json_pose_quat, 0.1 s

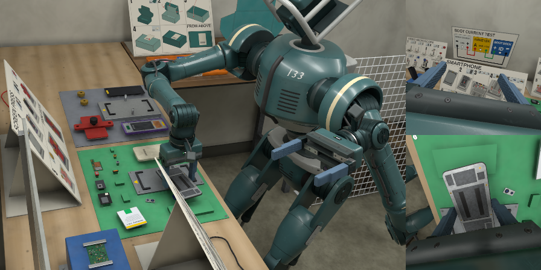R 422 -22 51, -1 0 -100, 100 -7 -1, 74. L 432 384 356, 99 -3 -11, -4 -99 -13, 110. Base. Camera 1058 868 862, -53 -67 -51, -82 57 10
{"right": {"position": [0.422, -0.022, 0.051], "rotation": [0.003, -0.732, -0.681, 0.001], "gripper": 0.074}, "left": {"position": [0.432, 0.384, 0.356], "rotation": [0.035, -0.741, 0.060, -0.668], "gripper": 0.110}, "base": [0.000, 0.000, 0.000]}

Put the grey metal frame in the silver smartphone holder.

{"right": {"position": [0.420, -0.038, 0.051], "rotation": [0.003, -0.605, -0.796, 0.002], "gripper": 0.064}, "left": {"position": [0.432, 0.383, 0.356]}}
